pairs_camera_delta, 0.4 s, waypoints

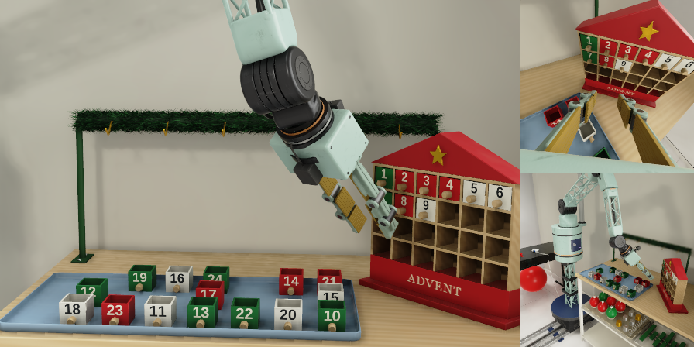R 189 80 1389, 48 64 60, 72 9 -68, 54. Base. Camera 448, 1 -99 -15

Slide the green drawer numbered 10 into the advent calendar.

position x=-45 y=+42 z=-86 rotation rx=-1.0 ry=-25.5 rz=-2.8 | base forward=+0 left=+0 turn_left=+0.0
